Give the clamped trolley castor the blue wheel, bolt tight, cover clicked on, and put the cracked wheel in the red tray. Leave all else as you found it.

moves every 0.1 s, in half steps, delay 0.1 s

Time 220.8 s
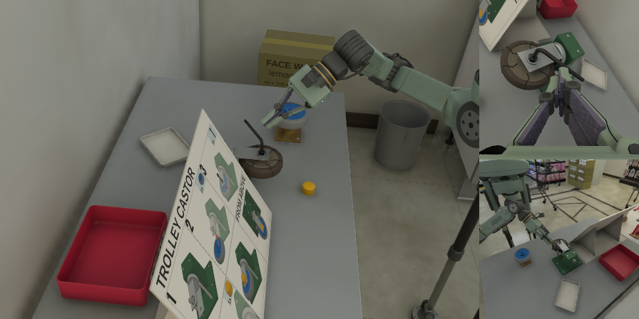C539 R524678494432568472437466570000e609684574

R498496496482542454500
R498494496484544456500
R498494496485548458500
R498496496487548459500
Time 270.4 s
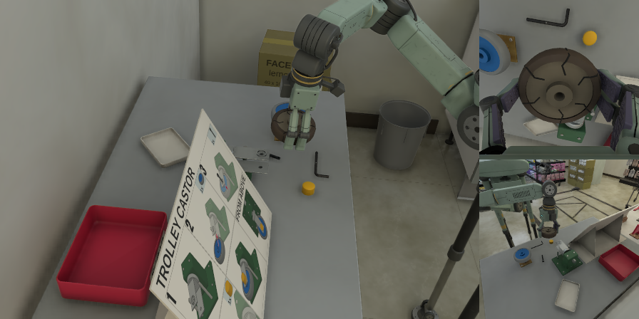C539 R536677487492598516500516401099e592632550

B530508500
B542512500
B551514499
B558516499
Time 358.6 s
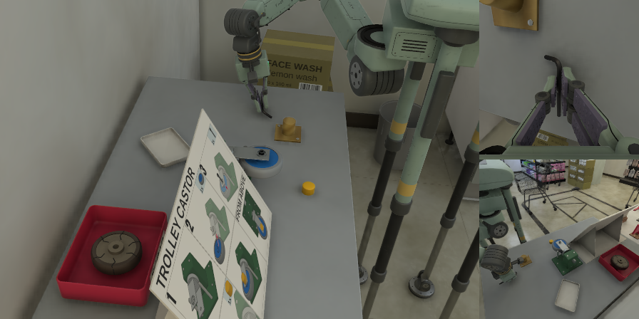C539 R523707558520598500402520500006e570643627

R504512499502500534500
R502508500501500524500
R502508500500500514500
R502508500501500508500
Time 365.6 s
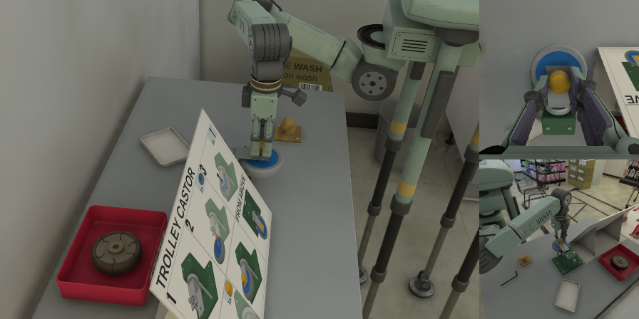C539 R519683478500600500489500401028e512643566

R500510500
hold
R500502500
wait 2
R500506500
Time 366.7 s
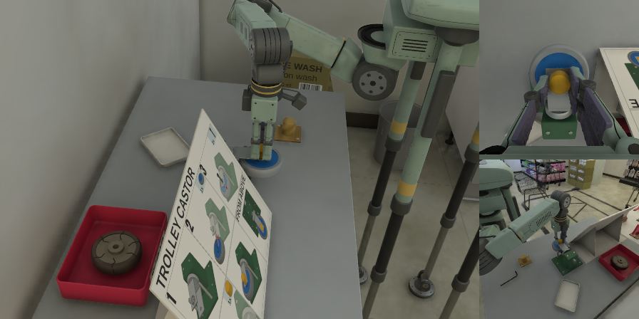C539 R519684478500600500489500401028e511644566

hold
R498530500
hold
hold
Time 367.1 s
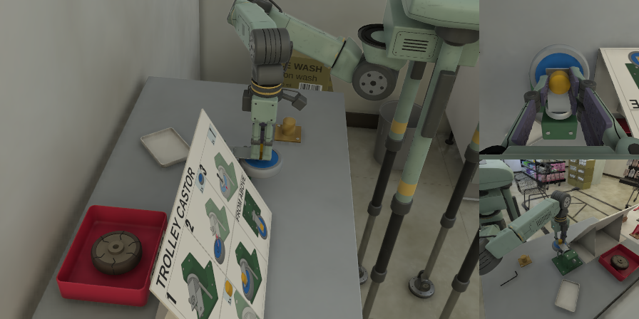C539 R519684478500600500489500401028e511644566

R498522500
R498514500
R498508500
R498504500
R498500500
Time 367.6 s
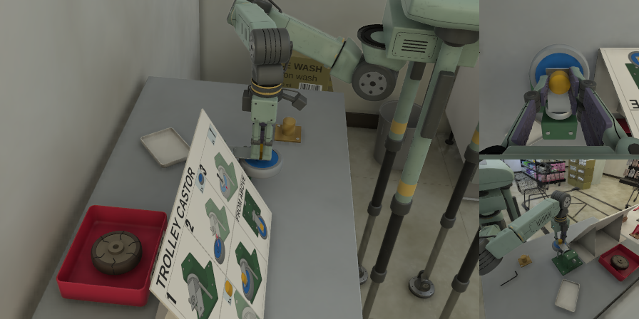C539 R519684478500600500489500401028e511644566

hold
R498498500
hold
hold
R498500500500500500522
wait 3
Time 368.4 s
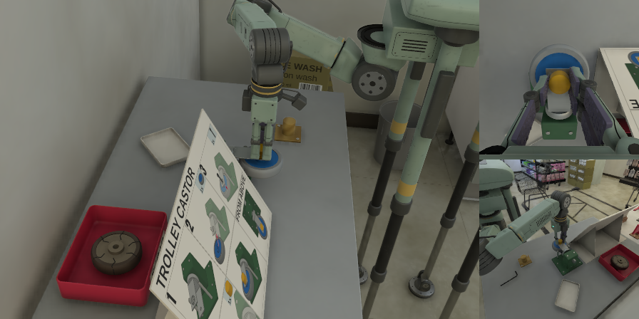C539 R519684478500600500489500401038e511644566

hold
hold
hold
hold
R502480500500500500520
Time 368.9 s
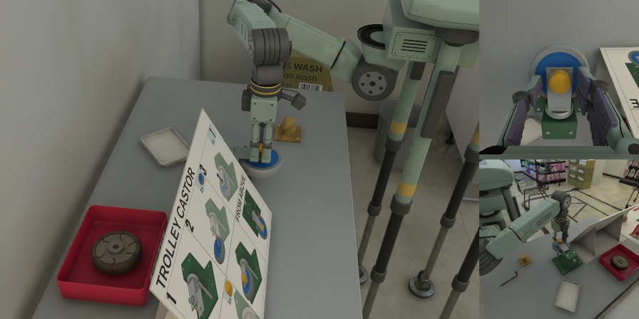C539 R519684478500600500489500401050e511644566

R504458499
R514434496
R526428495
R536438495
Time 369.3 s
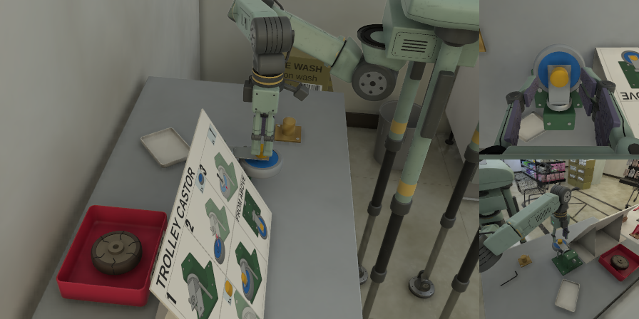C539 R521672478500600500489500401070e513638564

R534460496
R522482497
hold
hold
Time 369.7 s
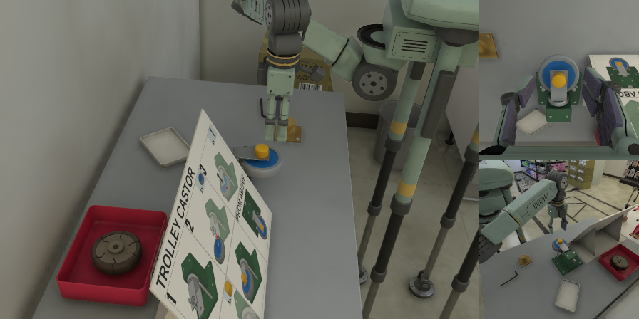C539 R526667477500600500489500401070e515634563

hold
hold
hold
hold
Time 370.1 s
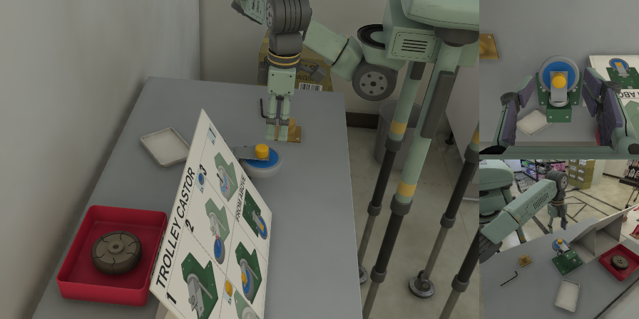C539 R526667477500600500489500401070e515634563

hold
hold
hold
hold
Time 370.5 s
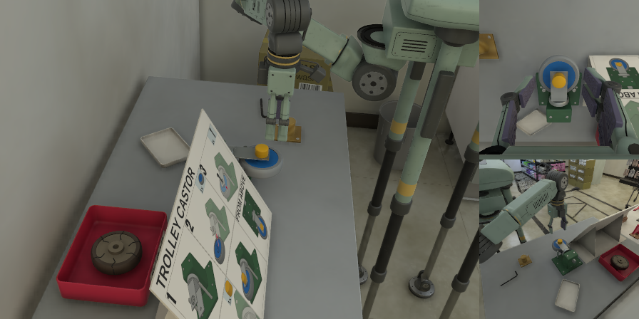C539 R526667477500600500489500401070e515634563

done
